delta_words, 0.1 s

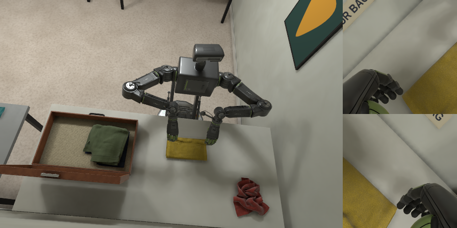R 152 1356 508, -1 100 0, 10 0 -99, 62, tips 15 8 125, 21 86 126, 4 86 125, -13 87 122, -27 87 109. L 388 1354 491, 1 100 1, 23 -1 97, 63, tips 15 -8 125, 21 -86 126, 4 -86 125, -13 -86 122, -27 -87 109. Base. Camera 1516, 9 90 44, 99 -10 0

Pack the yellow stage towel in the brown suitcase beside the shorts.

R down 21 near 8 open 4t500498500i500502500m500502500r500502500l500501500 L left 2 down 21 near 7 tipaway 0 open 4t500502500i500498500m500498500r500498500l500500500 B500500500
